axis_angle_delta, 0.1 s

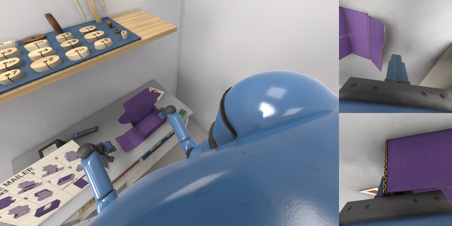R 543 -263 870, 53 6 -85, -19 98 -5, 15. L 465 154 910, 18 -24 -95, -18 94 -28, 0. Base. Head -34 57. Camera 87 -39 1675, 45 -30 -84, -56 -83 0

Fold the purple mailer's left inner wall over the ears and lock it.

right position: 0.0 -0.1 -0.2; rotation: -0.57 -0.78 0.26 0.5; gripper: 1.2
left position: 0.7 -1.2 -3.1; rotation: -0.18 0.93 -0.33 3.0; gripper: 0.4
base: 0.0 0.0 0.0
